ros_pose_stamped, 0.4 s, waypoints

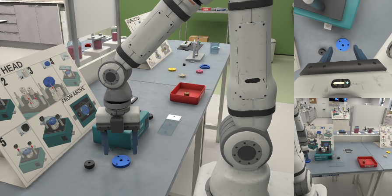R 376 32 44, -1 -1 -100, -96 -29 1, 68. Camera 103 647 484, 28 -88 -39, -95 -30 -1
pose: {position: {x: 0.3762, y: 0.0320, z: 0.0444}, orientation: {x: 0.804, y: -0.594, z: -0.001, w: 0.006}}
gripper: {position: 0.0677}

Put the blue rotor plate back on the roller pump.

pose: {position: {x: 0.3764, y: 0.0325, z: 0.0135}, orientation: {x: 0.802, y: -0.597, z: 0.001, w: 0.003}}
